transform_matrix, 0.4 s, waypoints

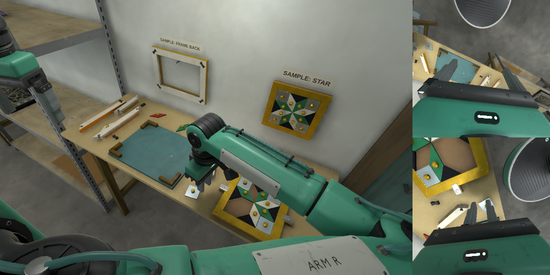R 430 -311 807, 0 -1 -100, -88 47 0, 22. L 356 49 1059, 0 0 -100, 0 100 0, 110. Camera 83 -368 1325, 72 12 -68, 20 -98 4
right matrix: -0.469 -0.883 -0.001 0.430 -0.883 0.469 -0.005 -0.311 0.005 -0.002 -1.000 0.807; gripper: 0.022
left matrix: -1.000 0.000 -0.002 0.356 0.000 1.000 0.002 0.049 0.002 0.002 -1.000 1.059; gripper: 0.110

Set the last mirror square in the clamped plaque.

right matrix: -0.500 -0.866 -0.002 0.438 -0.866 0.500 -0.004 -0.275 0.005 0.000 -1.000 0.785
left matrix: -1.000 0.000 -0.001 0.356 0.000 1.000 0.001 0.049 0.001 0.001 -1.000 1.059
